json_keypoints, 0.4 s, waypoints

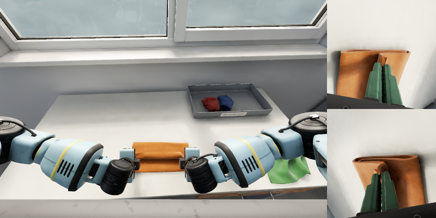R 381 -103 810, 56 1 -83, -83 0 -56, 4. L 380 134 806, 57 1 -82, 82 0 57, 3. Base. Head 0 48. Camera 156 0 1380, 67 0 -74, 0 -100 0
{"right": {"points": [314.1, -104.8, 909.5, 390.9, -103.1, 816.5, 371.3, -103.2, 803.4]}, "left": {"points": [311.8, 133.2, 904.3, 389.4, 134.2, 812.1, 370.7, 134.2, 799.2]}, "base": [0.0, 0.0, 0.000], "head": [0.000, 0.837]}

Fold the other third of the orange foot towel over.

{"right": {"points": [304.3, -104.8, 892.5, 382.0, -103.2, 800.6, 365.7, -103.2, 789.0]}, "left": {"points": [303.0, 133.7, 888.5, 381.9, 134.7, 797.5, 365.7, 134.6, 785.7]}, "base": [0.0, -0.1, 0.000], "head": [0.000, 0.836]}
